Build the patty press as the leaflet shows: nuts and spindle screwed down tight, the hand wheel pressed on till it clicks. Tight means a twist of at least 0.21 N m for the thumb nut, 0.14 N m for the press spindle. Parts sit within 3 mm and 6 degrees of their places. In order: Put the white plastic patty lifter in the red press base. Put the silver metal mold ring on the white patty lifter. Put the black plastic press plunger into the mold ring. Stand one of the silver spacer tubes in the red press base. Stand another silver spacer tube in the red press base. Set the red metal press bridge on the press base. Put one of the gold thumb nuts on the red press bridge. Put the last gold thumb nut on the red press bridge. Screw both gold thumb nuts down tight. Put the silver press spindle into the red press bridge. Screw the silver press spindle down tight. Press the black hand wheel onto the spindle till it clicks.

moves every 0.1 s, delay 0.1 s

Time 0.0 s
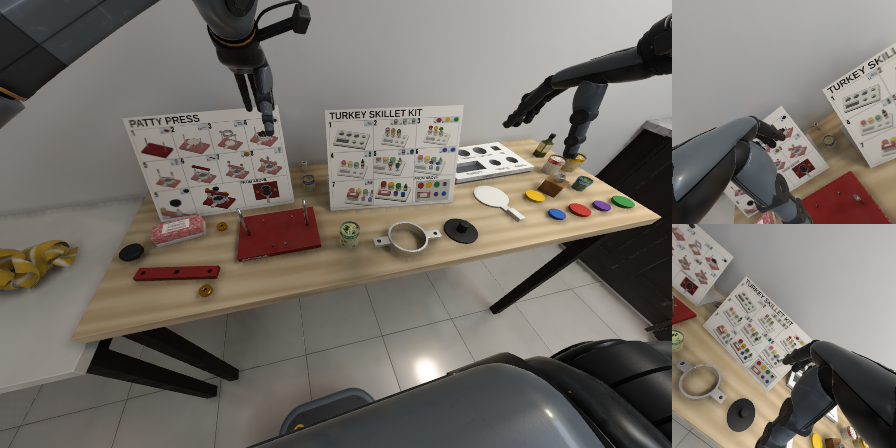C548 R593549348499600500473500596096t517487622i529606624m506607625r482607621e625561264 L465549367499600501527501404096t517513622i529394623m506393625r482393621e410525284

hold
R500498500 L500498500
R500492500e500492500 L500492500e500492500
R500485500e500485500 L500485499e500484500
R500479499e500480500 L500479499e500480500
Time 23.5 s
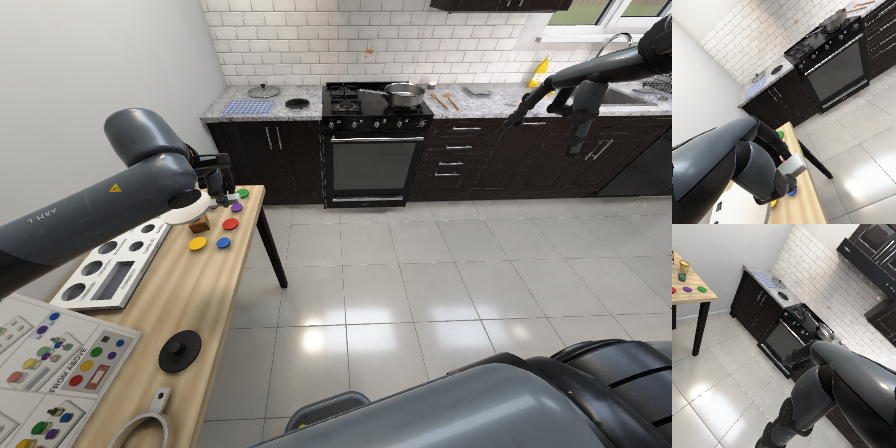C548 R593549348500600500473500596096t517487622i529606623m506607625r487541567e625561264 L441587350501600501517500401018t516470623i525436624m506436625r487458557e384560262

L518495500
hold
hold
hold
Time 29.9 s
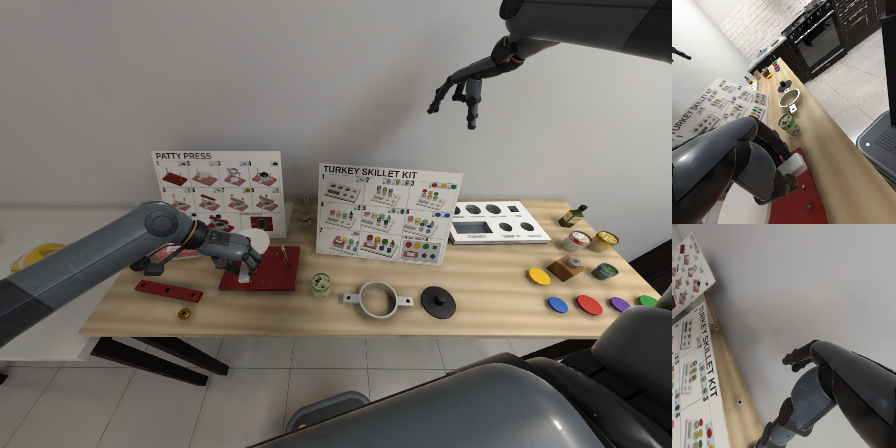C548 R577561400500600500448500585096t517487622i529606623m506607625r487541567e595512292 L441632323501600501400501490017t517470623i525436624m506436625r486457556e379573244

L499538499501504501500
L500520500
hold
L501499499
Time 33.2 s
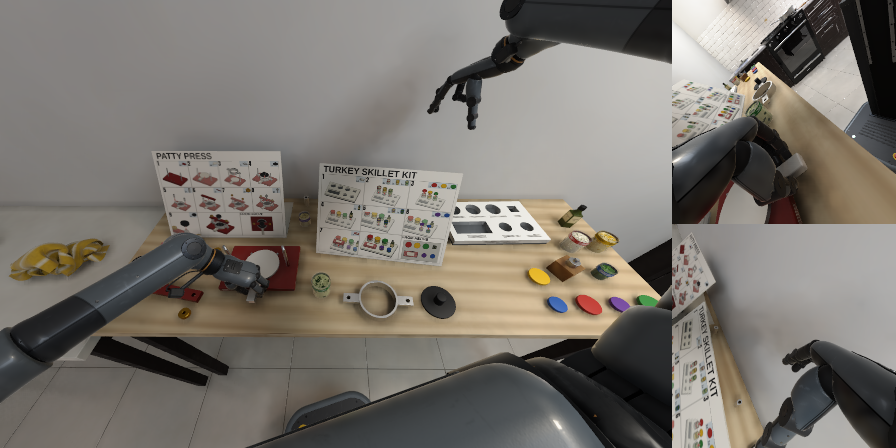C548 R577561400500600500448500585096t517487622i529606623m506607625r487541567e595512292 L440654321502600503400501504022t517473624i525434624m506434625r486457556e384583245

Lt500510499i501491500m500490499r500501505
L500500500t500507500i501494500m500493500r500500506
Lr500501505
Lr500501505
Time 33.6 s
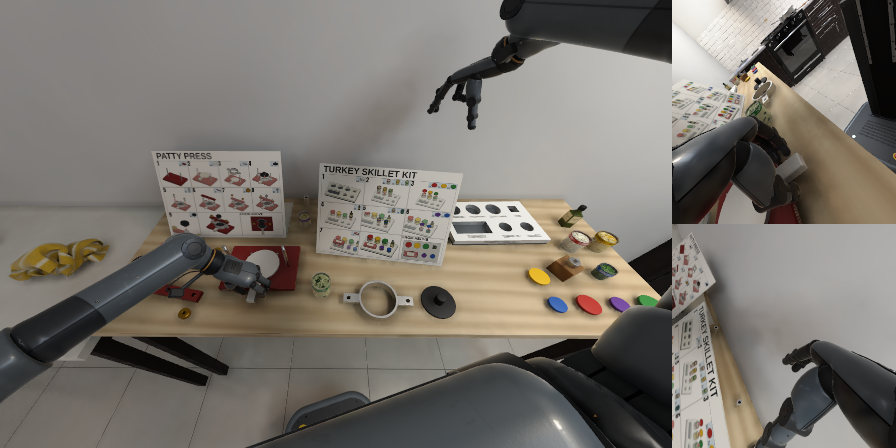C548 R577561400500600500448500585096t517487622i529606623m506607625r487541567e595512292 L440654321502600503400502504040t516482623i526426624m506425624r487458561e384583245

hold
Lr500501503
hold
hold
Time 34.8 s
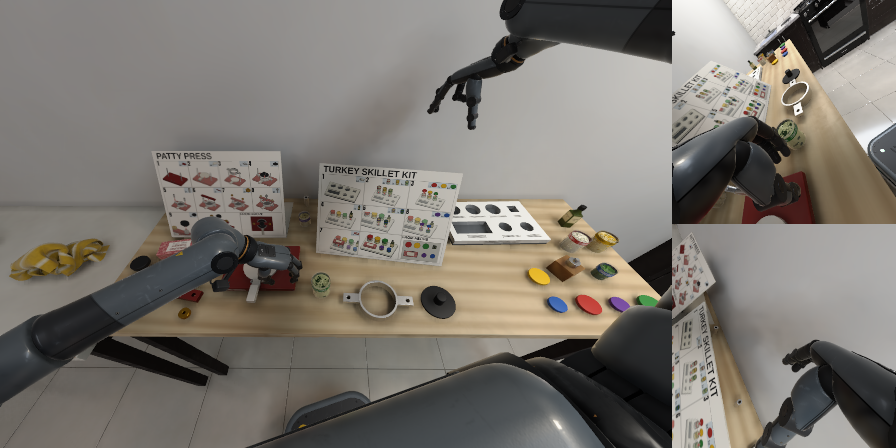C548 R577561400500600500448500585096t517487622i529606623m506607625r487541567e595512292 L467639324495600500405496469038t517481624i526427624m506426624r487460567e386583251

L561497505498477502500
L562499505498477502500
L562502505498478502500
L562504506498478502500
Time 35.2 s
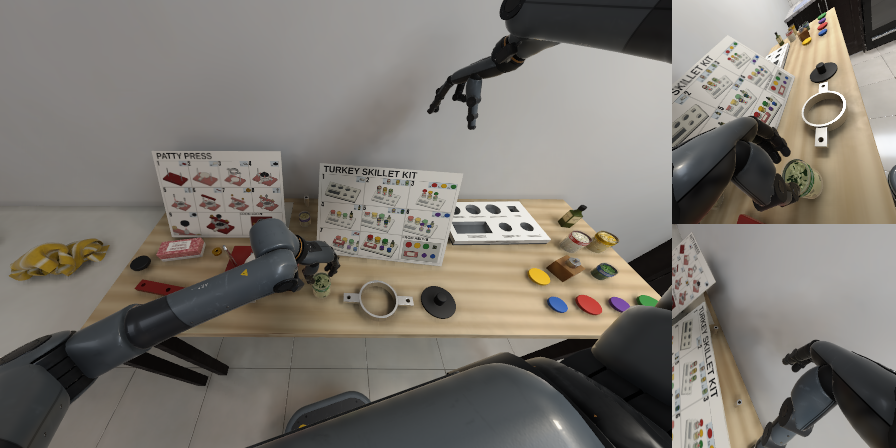C548 R577561400500600500448500585096t517487622i529606623m506607625r487541567e595512292 L493638326492600495421491439038t517481624i526427624m506426624r487460567e401594263

L561506506497477502500
L561509505497477502500
L560514505497478502500
L556518504497479501500
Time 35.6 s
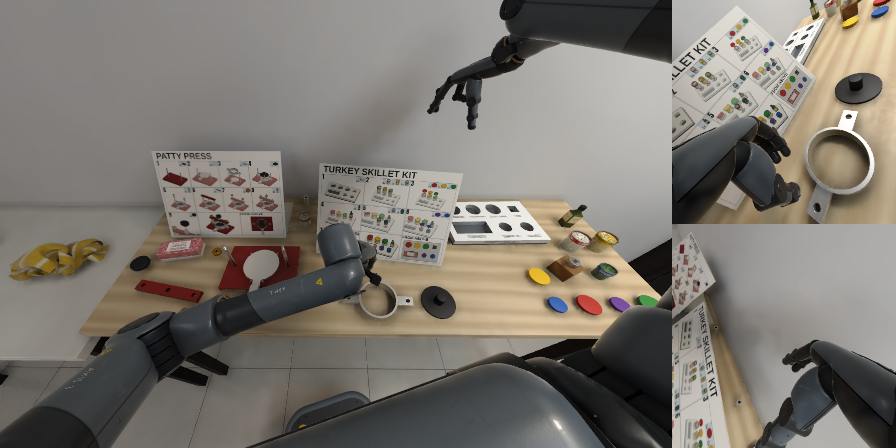C548 R577561400500600500448500585096t517487622i529606623m506607625r487541567e595512292 L523642329492599487450485415038t517481624i526427624m506426624r487460567e434603275

L541521503499485501500
L524522501500491501500e526498503
L510514500500496500500e509496504
L501505500
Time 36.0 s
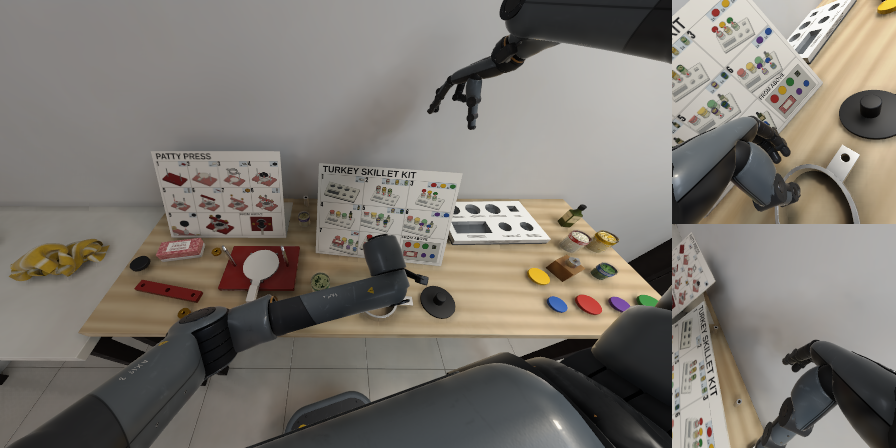C548 R577561400500600500448500585096t517487622i529606623m506607625r487541567e595512292 L536649330493599485465484408038t517481624i526427624m506426624r487460567e447602277

hold
L499501500
hold
hold
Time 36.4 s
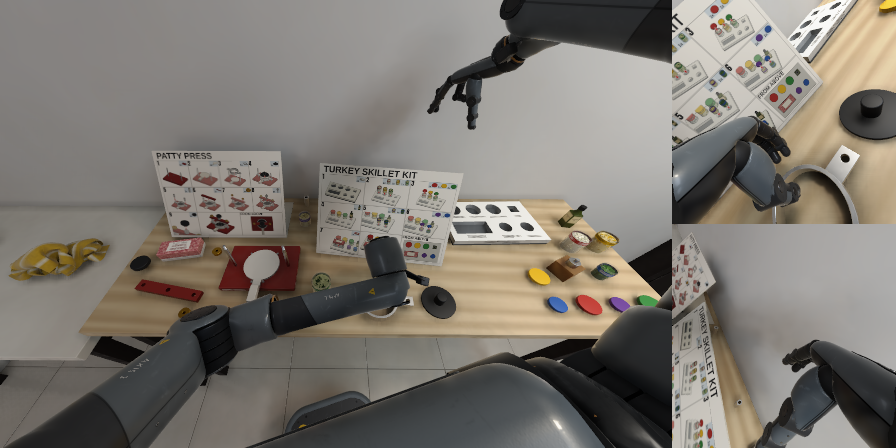C548 R577561400500600500448500585096t517487622i529606623m506607625r487541567e595512292 L536649330494599485464484408038t517481624i526427624m506426624r487460567e447602277

L499511501500499500500t500495500i500504500m500505500
L497521502
L498521501499499500500t500495500i500504500m500505500
L499516501t500496500i500504500m500505500
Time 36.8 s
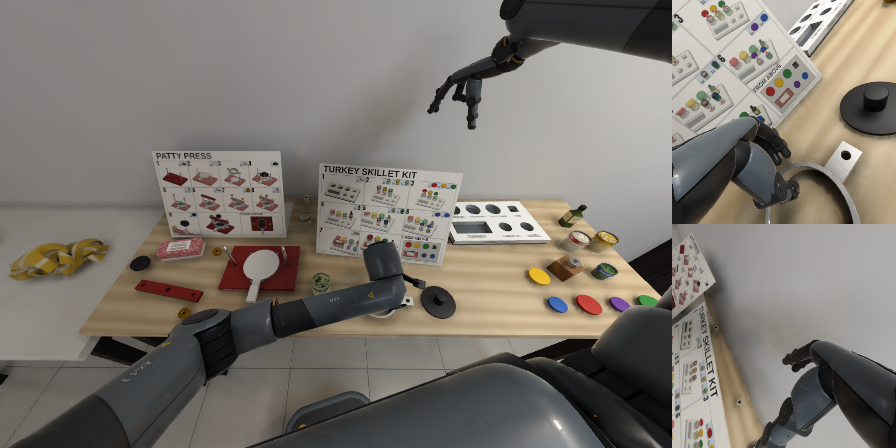C548 R577561400500600500448500585096t517487622i529606623m506607625r487541567e595512292 L535655331494599485465483408030t517477624i526430624m506430624r487460567e448603276

L500509500t500496500i500504500m500505500
Lt500496500i500504500m500505500
Lt500496500i500504500m500505500
Lt500496500i500504500m500505500
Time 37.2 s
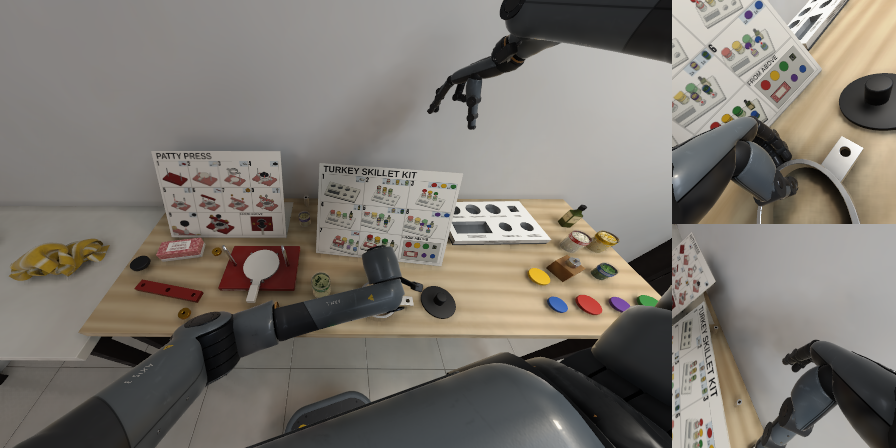C548 R577561400500600500448500585096t517487622i529606623m506607625r487541567e595512292 L535659331494599484466483408020t517472624i525435624m506436625r487460567e448604275

Lt500496500i500504500m500505500
Lt500496500i500504500m500505500
Lt500496500i500504500m500505500
Lt500495500i500504500m500503500
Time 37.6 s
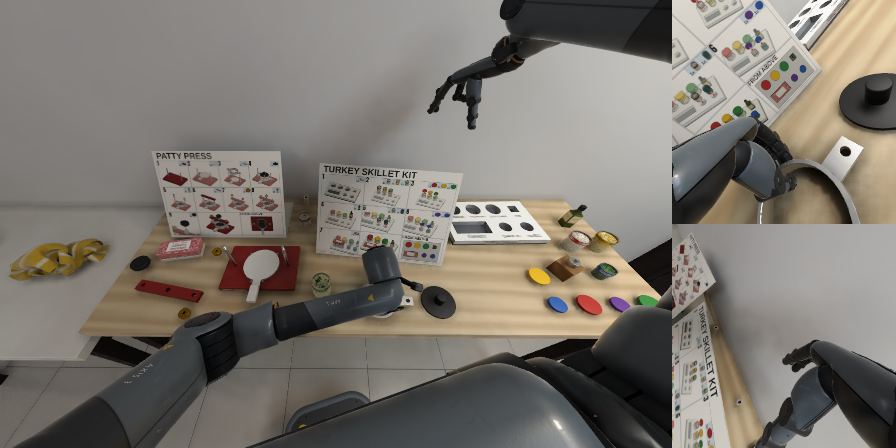C548 R577561400500600500448500585096t517487622i529606623m506607625r487541567e595512292 L535659331494599484466483408009t517467624i525440624m506442625r487460567e448604275

Lt500495500i500504500m500499500
Lt500495500i500504500
Lt500495500i500504500m500499500
Lt500499500i500501500m500501500
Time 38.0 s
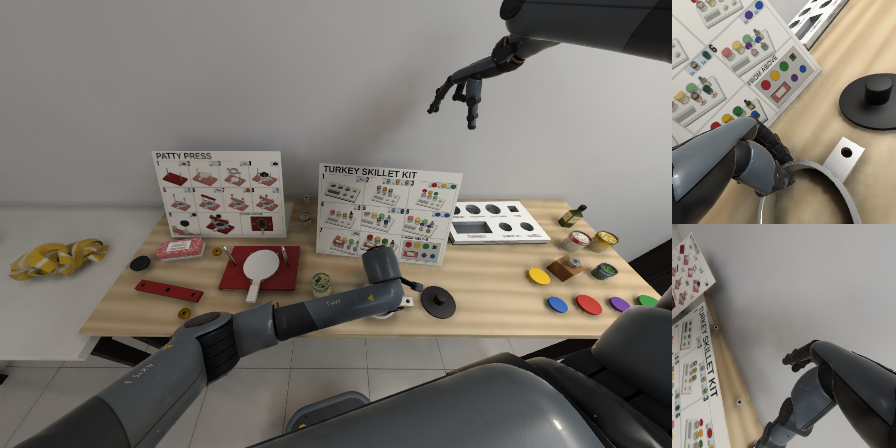C548 R577561400500600500448500585096t517487622i529606623m506607625r487541567e595512292 L535659331494599484466483408004t517463624i524443625m506442625r487460567e448604275

Lt501488495i500506497m500507497r500500498
Lt503476489i499512495m500512494r500500497
Lt505468484i499516493m500515492r500500497
Lt505470485i499516493r500500497
Lr500500497
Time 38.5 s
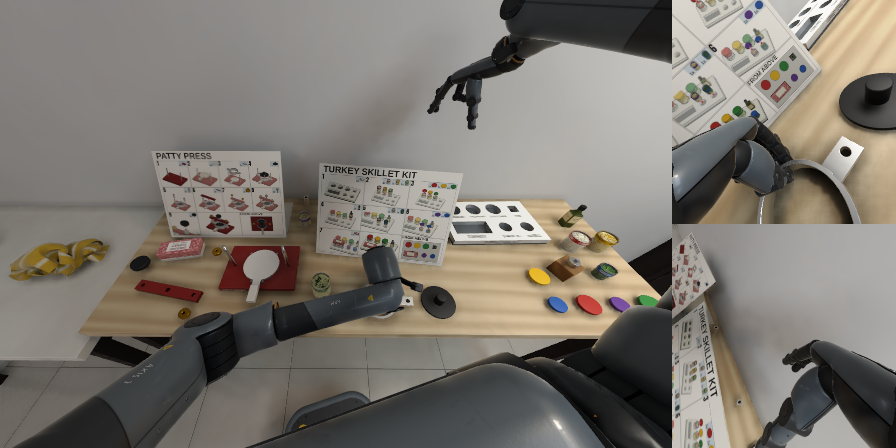C548 R577561400500600500448500585096t517487622i529606623m506607625r487541567e595512292 L535659331494599484466483408000t516460623i524445624m506445624r487460564e448604275

Lr500500497
Lr500500497
L500496500
L498482500i499516493r500499497
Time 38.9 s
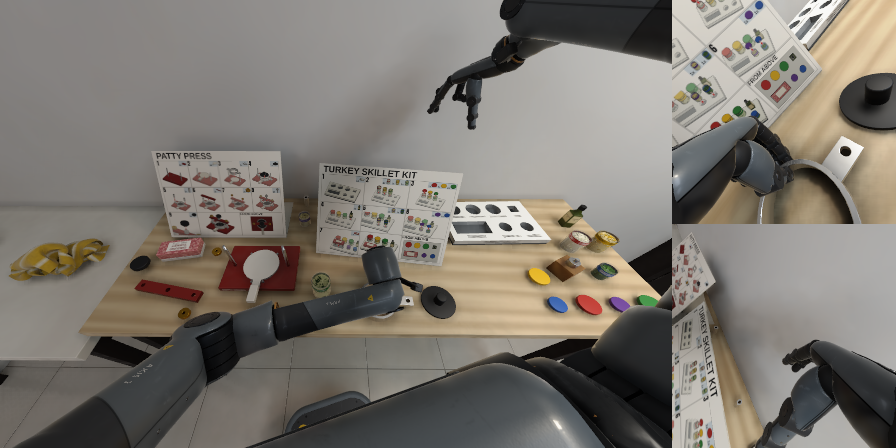C548 R577561400500600500448500585096t517487622i529606623m506607625r487541567e595512292 L535659331494599484466483408000t516460623i524445624m506445624r487460560e448604275

L494465502
L482454506500500500500e482490509
L468450510r500499498e473489509
L456455513500499500500e467490505
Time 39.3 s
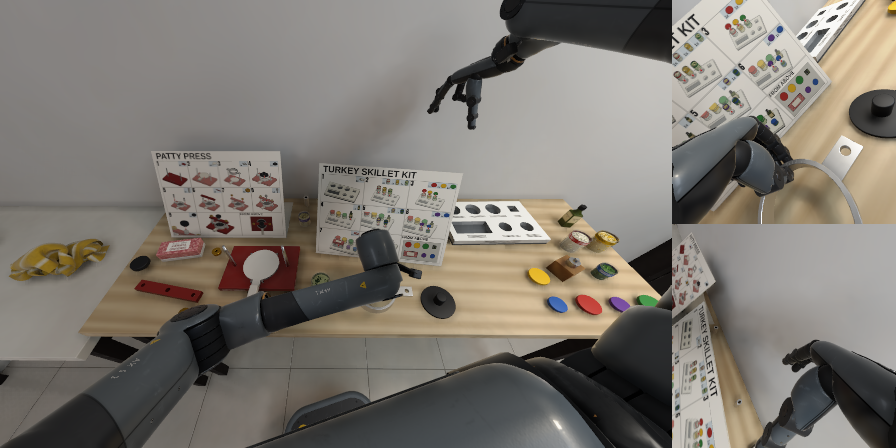C548 R577561400500600500448500585096t517487622i529606623m506607625r487541567e595512292 L529643333494599485466484407000t516460623i524445624m506445624r487459558e444602277

L449463516
L445470517
L442475518499500500500
L441480519499499500500
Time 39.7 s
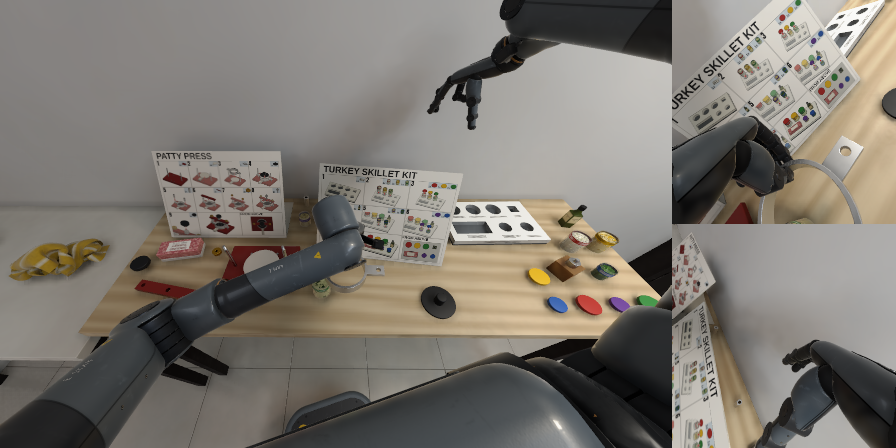C548 R577561400500600500448500585096t517487622i529606623m506607625r487541567e595512292 L508628339495599485467485407000t516460623i524445624m506445624r487458556e429599277

L439484519
L439487519500499500500
L439490519
L438494519500499500500e470488488
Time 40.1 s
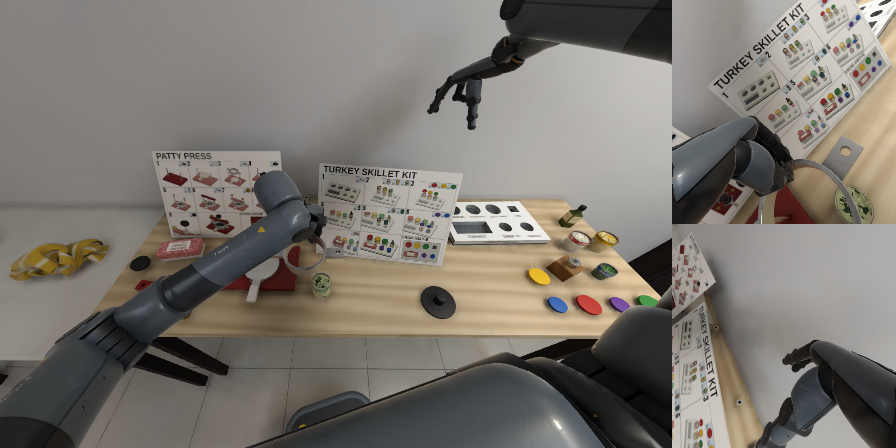C548 R577561400500600500448500585096t517487622i529606623m506607625r487541567e595512292 L478621348496599485468485407000t516460623i524445624m506445624r487458556e410595271

L438497519
L439503519
L443508518500499500500
L457514513
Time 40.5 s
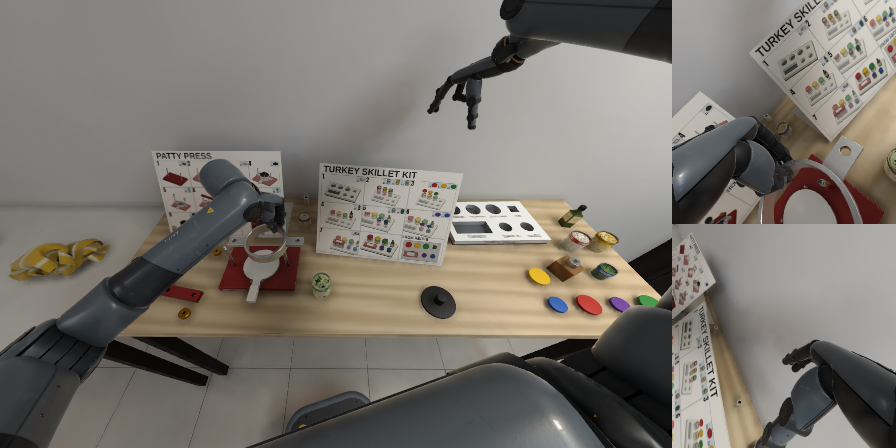C548 R577561400500600500448500585096t517487622i529606623m506607625r487541567e595512292 L454622356497599485468485406000t516460623i524445624m506445624r487458556e402591267

L474517508
L489512503500499501500
L497504500
hold
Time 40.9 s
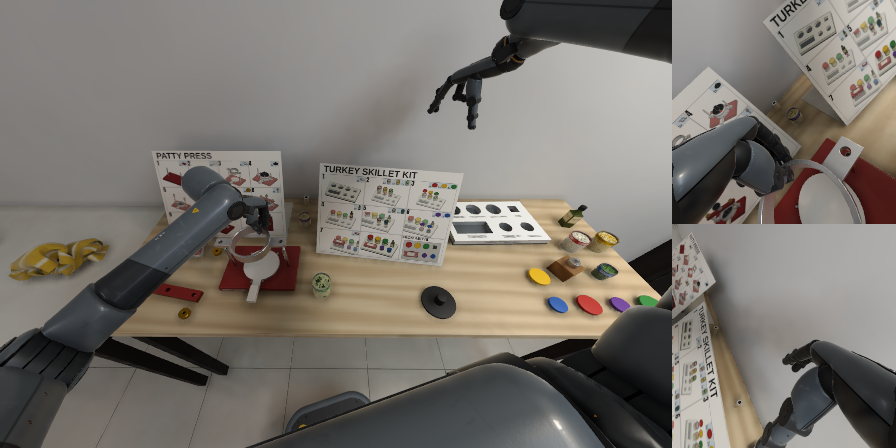C548 R577561400500600500448500585096t517487622i529606623m506607625r487541567e595512292 L444627359497599485469485406000t516460623i524445624m506445624r487458556e399591263

hold
hold
L500499500
L501499500498500500500
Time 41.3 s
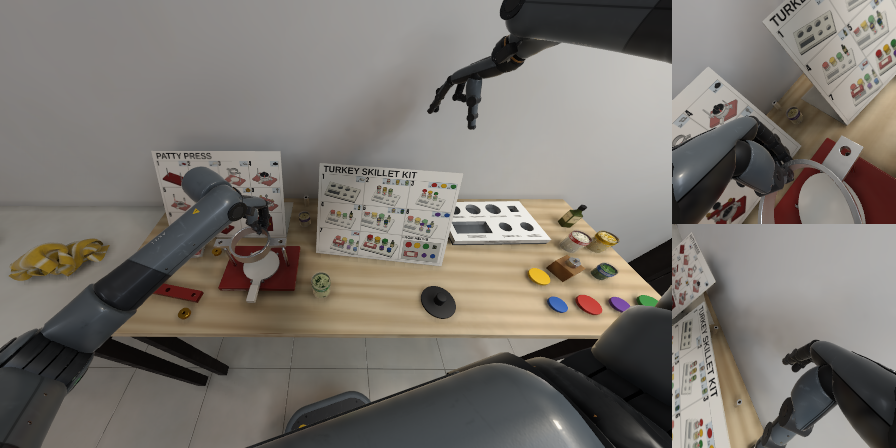C548 R577561400500600500448500585096t517487622i529606623m506607625r487541567e595512292 L444627359497599485470485406000t516460623i524445624m506445624r487458556e399591263

L502500500497501500500
L501502500497502500500
L501503499498501500500
L500504499
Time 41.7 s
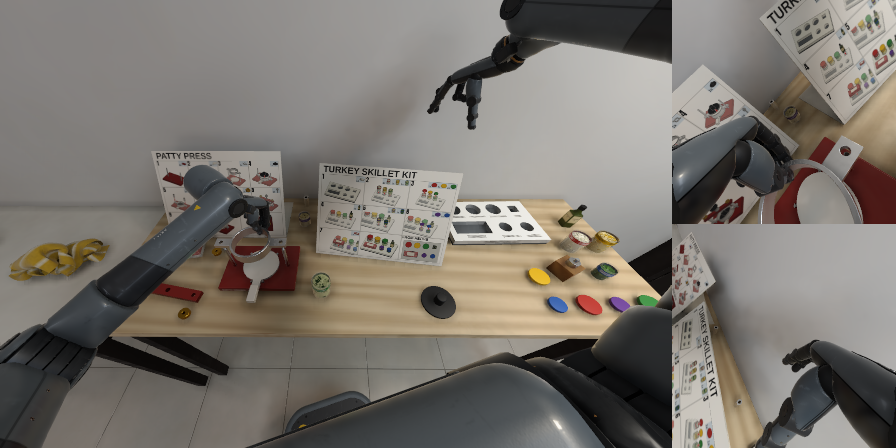C548 R577561400500600500448500585096t517487622i529606623m506607625r487541567e595512292 L444628358497598482468481407000t516460623i524445624m506445624r487458556e400591265

L500505500
L500505500
L500504500
L500504500
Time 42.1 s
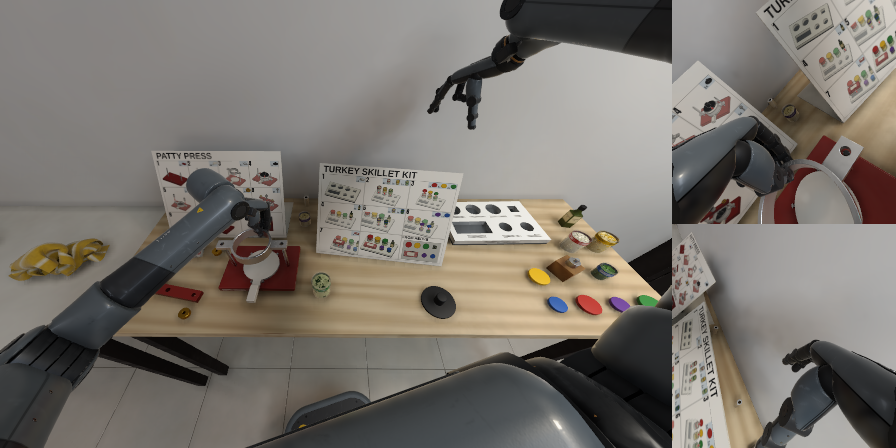C548 R577561400500600500448500585096t517487622i529606623m506607625r487541567e595512292 L444631359497598482468481407000t516460623i524445624m506445624r487458556e400591264

L500504499
L500504499t506470485i499517492m500513493r500499500
L500504500
L500504500
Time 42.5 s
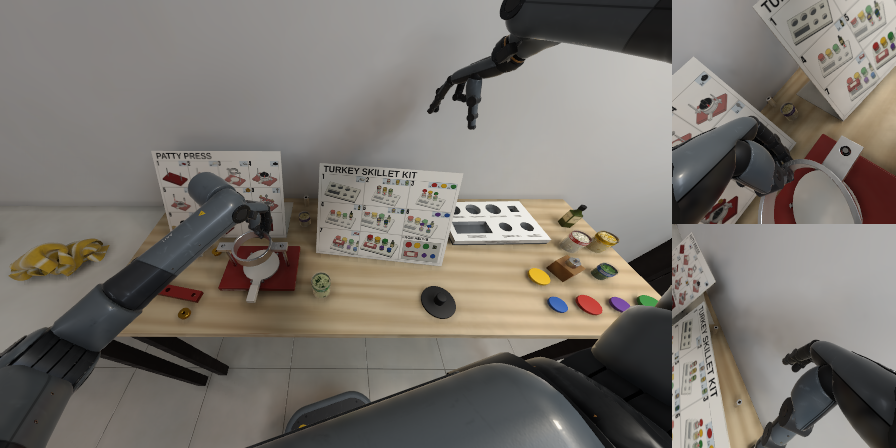C548 R577561400500600500448500585096t517487622i529606623m506607625r487541567e595512292 L444633359497598482468482407000t517460623i524445624m506445624r486457556e400592264

L500504500
L500505500
L500505499
L500503499
